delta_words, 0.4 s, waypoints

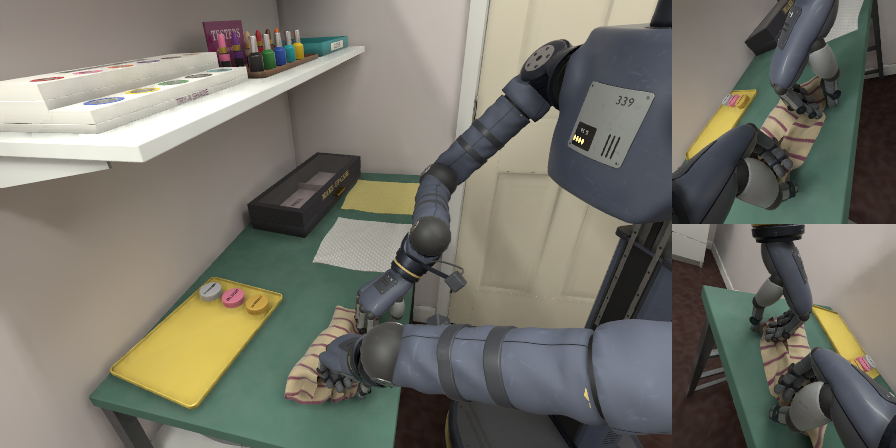R 56 545 495, -2 100 -1, -92 -3 -39, 14, tips 14 27 126, 21 57 126, 4 55 126, -12 54 122, -28 57 109. L 3 545 396, -2 100 2, 50 2 -87, 12, tips 15 -29 125, 21 -59 125, 4 -55 125, -13 -54 122, -28 -61 109. Base. Camera 1021, -3 50 87, 100 6 0

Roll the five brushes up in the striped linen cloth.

R left 6 down 3 near 1 tipaway 0 close 14t500516499i500490499m500492500r500494500l501491500 L left 3 down 3 away 3 tipaway 1 cw 1 close 12t500491499i500507500m500508500r500506500l501509500 B500500500
